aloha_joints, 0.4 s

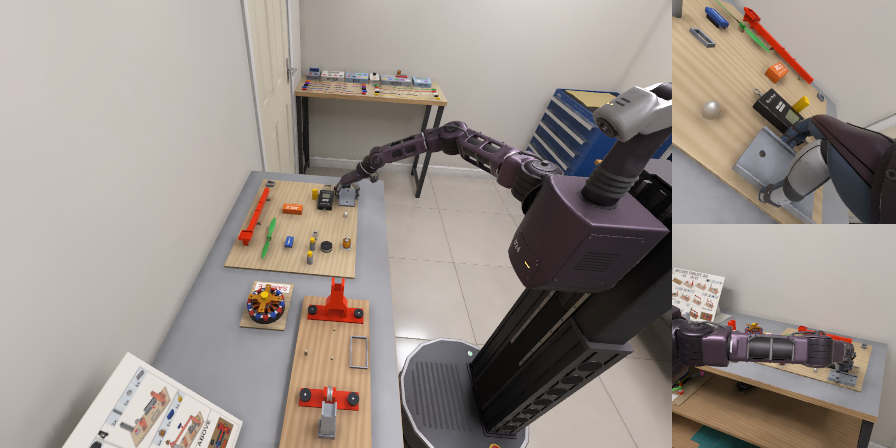R joints 85 67 -115 66 106 -26 -7, 543 -471 878, 0 0 -100, 100 -1 0, 59, tips 13 3 105, 20 75 105, 5 75 105, -8 34 51, -17 34 46. Torso joints 683. Base. Camera 552 528 1614, 2 -75 -66, -100 -7 4
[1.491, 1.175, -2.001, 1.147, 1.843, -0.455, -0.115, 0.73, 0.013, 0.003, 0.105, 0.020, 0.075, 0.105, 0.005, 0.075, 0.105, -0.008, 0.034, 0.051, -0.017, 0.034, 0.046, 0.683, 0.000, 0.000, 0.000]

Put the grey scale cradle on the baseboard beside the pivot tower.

[1.548, 1.198, -2.021, 1.204, 1.770, -0.482, -0.039, 0.55, 0.013, 0.019, 0.104, 0.019, 0.066, 0.105, 0.005, 0.069, 0.105, -0.008, 0.034, 0.049, -0.018, 0.034, 0.044, 0.683, 0.000, 0.000, 0.000]
